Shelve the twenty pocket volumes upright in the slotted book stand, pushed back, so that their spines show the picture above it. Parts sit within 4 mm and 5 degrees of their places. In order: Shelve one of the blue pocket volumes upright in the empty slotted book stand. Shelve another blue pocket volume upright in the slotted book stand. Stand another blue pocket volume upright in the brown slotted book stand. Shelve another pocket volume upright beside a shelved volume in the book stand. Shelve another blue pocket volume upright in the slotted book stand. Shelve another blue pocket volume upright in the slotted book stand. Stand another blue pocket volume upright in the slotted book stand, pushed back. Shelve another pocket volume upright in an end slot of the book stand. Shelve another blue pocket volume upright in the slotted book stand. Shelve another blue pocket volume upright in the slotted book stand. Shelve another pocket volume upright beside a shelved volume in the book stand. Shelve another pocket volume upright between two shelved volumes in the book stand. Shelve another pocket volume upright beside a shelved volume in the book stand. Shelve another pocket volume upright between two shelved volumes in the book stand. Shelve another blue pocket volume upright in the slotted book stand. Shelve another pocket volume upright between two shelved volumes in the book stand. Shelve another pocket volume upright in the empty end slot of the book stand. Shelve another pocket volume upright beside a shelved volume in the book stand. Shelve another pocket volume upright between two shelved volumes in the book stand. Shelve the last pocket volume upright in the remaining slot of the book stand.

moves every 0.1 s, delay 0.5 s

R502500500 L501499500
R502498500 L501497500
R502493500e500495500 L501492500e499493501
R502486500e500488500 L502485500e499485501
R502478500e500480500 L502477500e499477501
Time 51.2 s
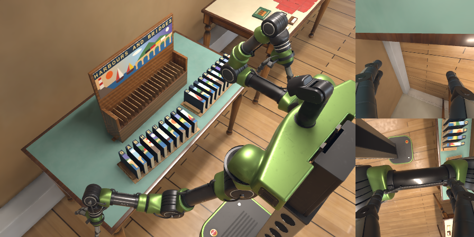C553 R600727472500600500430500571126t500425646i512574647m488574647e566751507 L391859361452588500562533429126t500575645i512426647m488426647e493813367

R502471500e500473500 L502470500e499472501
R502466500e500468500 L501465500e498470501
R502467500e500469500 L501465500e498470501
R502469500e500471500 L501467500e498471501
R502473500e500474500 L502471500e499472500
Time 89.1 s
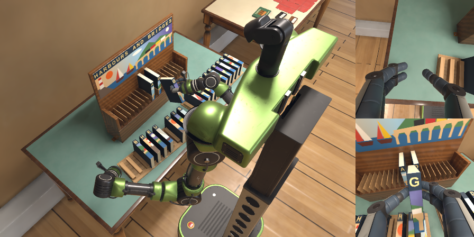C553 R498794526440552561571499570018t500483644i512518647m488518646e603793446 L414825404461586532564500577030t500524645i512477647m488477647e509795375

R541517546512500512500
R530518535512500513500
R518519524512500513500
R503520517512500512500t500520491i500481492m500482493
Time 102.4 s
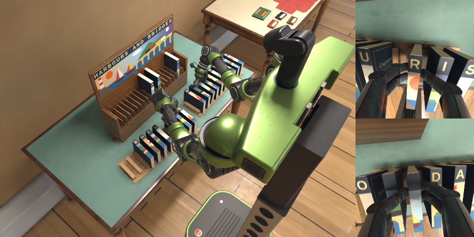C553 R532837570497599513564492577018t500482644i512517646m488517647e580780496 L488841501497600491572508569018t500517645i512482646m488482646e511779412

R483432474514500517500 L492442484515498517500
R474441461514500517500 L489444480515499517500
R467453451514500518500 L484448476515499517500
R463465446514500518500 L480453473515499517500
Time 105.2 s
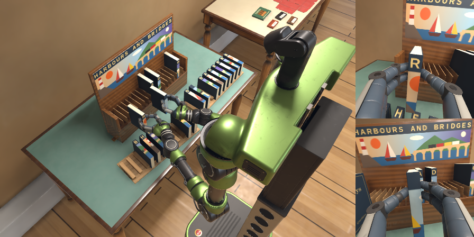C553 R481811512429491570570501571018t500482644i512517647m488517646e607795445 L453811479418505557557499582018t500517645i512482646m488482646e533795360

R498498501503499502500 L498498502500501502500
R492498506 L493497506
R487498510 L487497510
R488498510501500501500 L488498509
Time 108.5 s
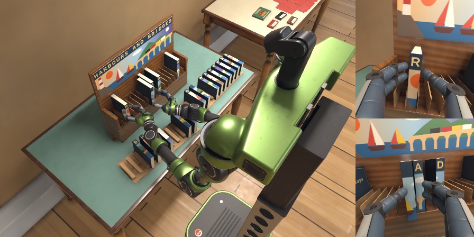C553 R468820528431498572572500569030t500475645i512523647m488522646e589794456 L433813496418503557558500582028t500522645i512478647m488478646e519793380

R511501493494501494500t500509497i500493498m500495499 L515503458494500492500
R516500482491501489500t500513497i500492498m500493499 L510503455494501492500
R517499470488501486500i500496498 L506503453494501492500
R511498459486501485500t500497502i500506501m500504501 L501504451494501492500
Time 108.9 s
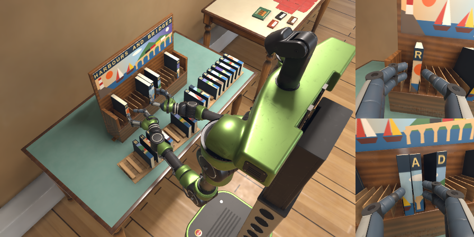C553 R464821532431501573573500569034t500472646i512523647m488522646e584793459 L440814488420512558559500581029t500523645i512477647m488477646e526795370

R504498451485502485500 L497504451494500492500
R496499445485502484500m500506501 L493505450494500492500
R492501441484502483500 L490505449494500492500
R488501439484502483500 L488505448494501492500
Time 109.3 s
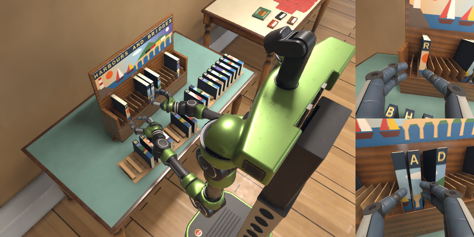C553 R467822530432511573573499568019t500480643i512516645m488517645e590794455 L445816475422523558559501580030t500524645i512477647m488477646e533795360

R487502439483502483500 L486505448493501491500
R485503440483502482500 L485505450493501491500
R482504441483502482500 L484505452493500492500
R479505441483501482500 L485505455493500492500
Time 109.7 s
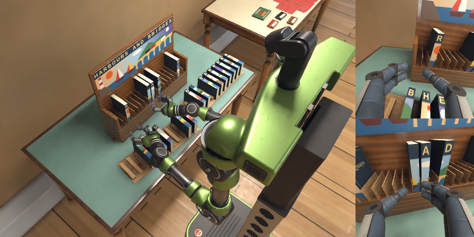C553 R468823514436534569573498568029t500476646i512522646m488522646e594795451 L444818459424533556560501580030t500524645i512477647m488477646e540795356

R477506442483501482500 L486504459493500492500
R475507443482501482500 L488504465493500491500
R473507445482501482500 L490504470494500491500
R473508449483501482500 L492504475494501491500
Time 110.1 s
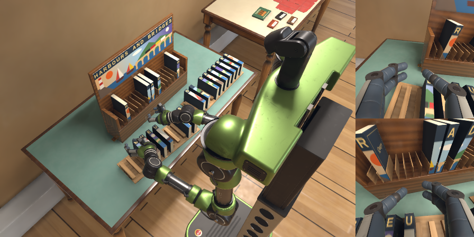C553 R463824494446557562573496568030t500476646i512523646m488523646e589795451 L439820443429544555561501579030t500524645i512477647m488477646e543794357

R475508454483500482500 L494504480494501491500
R480510463483500482500 L496503486493501492500
R486510475482500482500 L499502491493501492500
R493510486484501484500 L501501495494501492500
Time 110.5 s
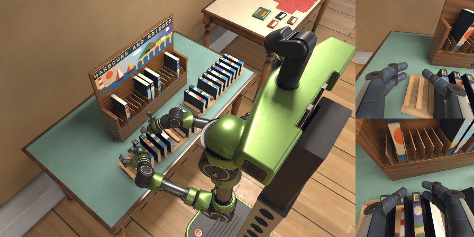C553 R455827476460577550573495568030t500476646i512523646m488523646e574792451 L434821431434554552562501579030t500524645i512477647m488477646e541795359

R498508494487501487500 L501500497495500493500
R500506498491500491500 L502500499496500495500
R501503499494500495500
hold
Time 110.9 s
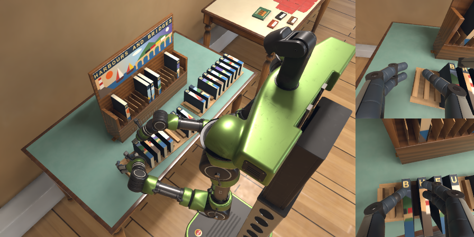C553 R448831462476591535573493568030t500476646i512523646m488523646e558785451 L432823424440564548563500578030t500524645i512477647m488477646e538795361

hold
L501499500
hold
hold
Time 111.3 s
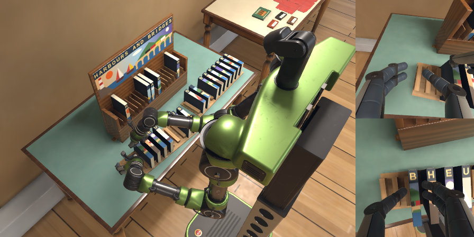C553 R446834459490597522572492569030t500476646i512523646m488523646e551781452 L432824423445570545563500578030t500524645i512477647m488477646e535795362

hold
R502499501
R503499501 L502499501
hold
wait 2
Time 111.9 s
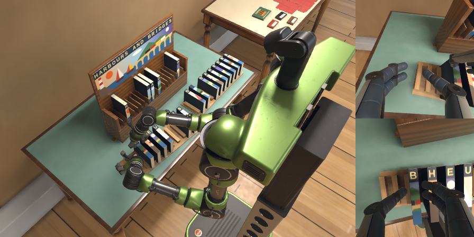C553 R446834459491598520572492569030t500476646i512523646m488523646e551781453 L432824423445571545563500578030t500524645i512477647m488477646e535795362

R501501501499500499500
R499509502495501495500
R496519504491501491500
R496525504488502488500
R497524504487502488500t500505500i500497500m500496500
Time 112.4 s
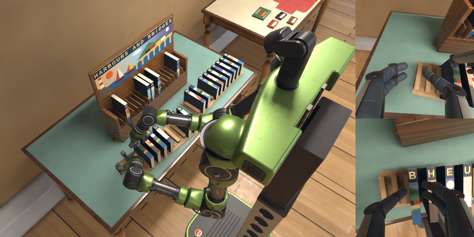C553 R447834459491598520572492569030t500476646i512523646m488523646e551781453 L432824423445571545563500578030t500524645i512477647m488477646e535795362

R500518502490501491500t500506500i500490500m500490500
R502511501t500506500m500495500
R503506500t500503500i500496500m500501500
R503504500t500506498m500497499
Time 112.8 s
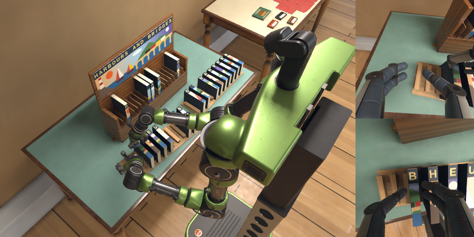C553 R446839460499599513572492569030t500476646i512523646m488523646e545777455 L433824423445571545563500578030t500524645i512477647m488477646e535795362

R503503500t500515494i500492496m500490496
R503499500t500522490i500485494m500483494
R503480500502500503500t500522489i500484493m500482493
R503458500504500506500t500522490i500483493m500482493
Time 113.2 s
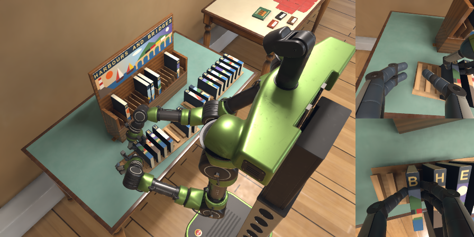C553 R445843460507600505572492569021t500480646i512517647m488518647e539772457 L432824423445571545563500578030t500524645i512477647m488477646e535795362

R503436499508500510500m500481493
R504425498511499512500
R505420498513499514500
R505420498514499515500
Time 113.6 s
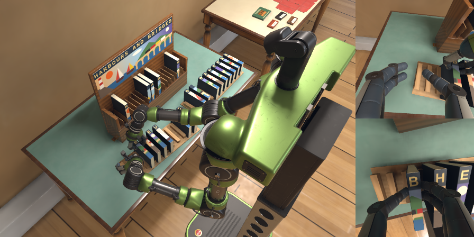C553 R446843460507600505572491569018t500482645i512518646m488518646e540772457 L432824423445571545563500578030t500524645i512477647m488477646e535795362

R508421504514499515500
R514425512514499515500
R525435525514499515500
R536449538514500515500
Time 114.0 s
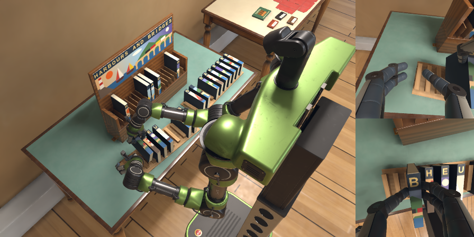C553 R446822460494599516572493569018t500483645i512518646m488518647e547778454 L433824423445571545563500578030t500524645i512477647m488477646e535795362

R544465549515500515500
R549478555515500515500
R551489558515499515500
R552497559515499515500
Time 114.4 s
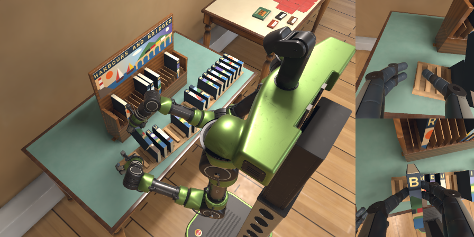C553 R449798463478593530572495569018t500483645i512518646m488518647e552782452 L432824423445571545563500578030t500524645i512477647m488477646e535795362

R552503559515499515500
R552507558515499515500
R552509558515500516500
R552510558515500516500
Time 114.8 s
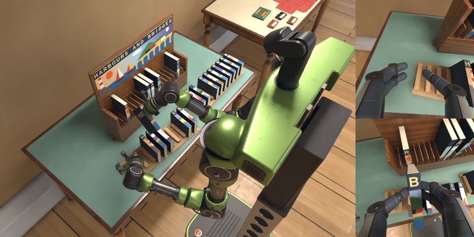C553 R462789480463582544573497569018t500483645i512518646m488518647e568789454 L433824424445571545563500578030t500524645i512477647m488477646e535795362

R552511559515500516500
R552511559515500516500
R551511559515500516500
R550512558515500515500
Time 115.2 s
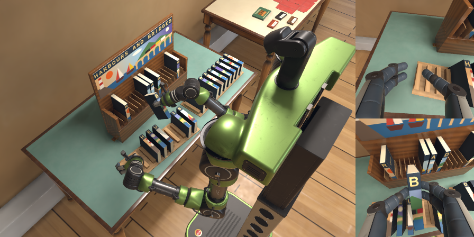C553 R478791499449567555572498569018t500483645i512518646m488518647e590795453 L433824424445571545563500578030t500524645i512477647m488477646e535795362

R547514555516500515500
R542519549516500516500
R531522537516500516500
R518525525515500516500
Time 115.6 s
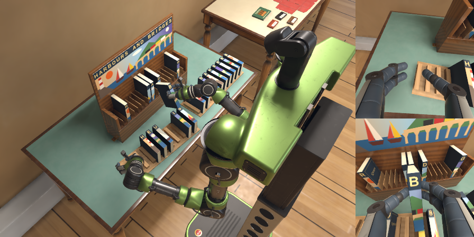C553 R493795517439548563571499570018t500483645i512518646m488518647e605795445 L433824424445571545563500578030t500524645i512477647m488477646e535795362

R504526518515500516500
R494526515515500516500
R490524513513500514500
R491521511511501511500
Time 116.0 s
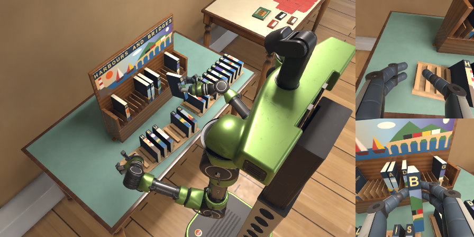C553 R506800534432527568571500571018t500483645i512518646m488518647e608795439 L433824424445571545563500578030t500524645i512477647m488477646e534795362

R494513507t500520491i500482492m500481492
L501499499
hold
hold
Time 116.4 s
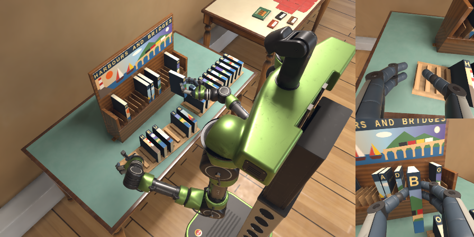C553 R506808539429504570570501571018t500483645i512518646m488518646e606795441 L433824424445571544563500578030t500524645i512477647m488477646e534795362

hold
hold
hold
hold
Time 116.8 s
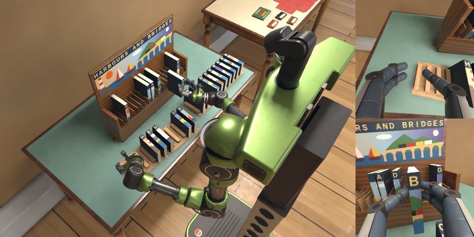C553 R504811541429496571571501571018t500482645i512518646m488517646e604795444 L433824424445571544563500578030t500524645i512477647m488477646e535795362

R500499498501499501500
hold
R500499498
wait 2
R499498499
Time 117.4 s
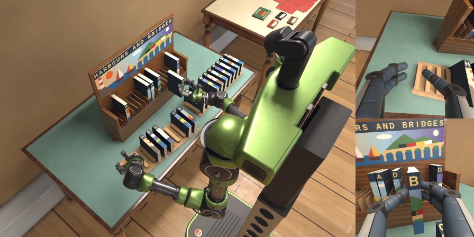C553 R504811541429496570570500571018t500482645i512518646m488517646e604795444 L433824424445571544563500578030t500524645i512477647m488477646e535795362

R497498499501500500500
R491497504
R487498509
R488498509
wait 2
